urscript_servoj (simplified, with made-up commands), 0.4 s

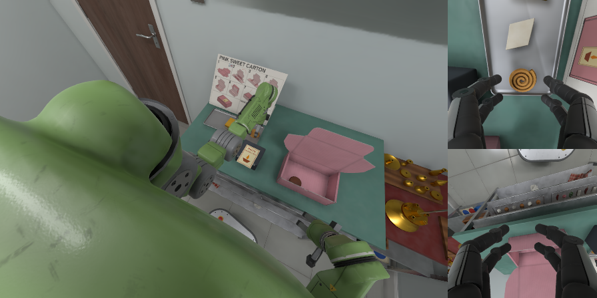R joints -2 -68 54 130 140 117 53, 304 -191 946, 37 0 -93, 0 100 0, 43, tips 19 -29 147, 18 30 147, -18 29 147, -18 -29 147. L joints 4 20 39 40 138 123 -34, 610 236 858, 1 0 -100, 98 22 1, 70, tips 19 43 147, 18 -43 147, -18 -43 147, -18 43 147. Torso joints 724. Base. Camera 84 42 1553, 38 31 -87, 64 -77 0
right: servoj([-0.0408, -1.1810, 0.9463, 2.2756, 2.4488, 2.0364, 0.9280])
right: rq_move(169)
right: set_thumb([0.019, -0.029, 0.147])
right: set_index([0.018, 0.030, 0.147])
right: set_middle([-0.018, 0.029, 0.147])
right: set_ring([-0.018, -0.029, 0.147])
left: servoj([0.0738, 0.3560, 0.6749, 0.7009, 2.4039, 2.1382, -0.5956])
left: rq_move(114)
left: set_thumb([0.019, 0.043, 0.147])
left: set_index([0.018, -0.043, 0.147])
left: set_middle([-0.018, -0.043, 0.147])
left: set_ring([-0.018, 0.043, 0.147])
set_torso([0.724])
set_base([0.000, 0.000, 0.0000])

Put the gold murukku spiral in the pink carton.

right: set_index([0.018, 0.029, 0.147])
right: set_middle([-0.018, 0.030, 0.147])
left: servoj([0.0725, 0.3626, 0.6587, 0.6997, 2.4138, 2.1213, -0.5841])
left: rq_move(113)
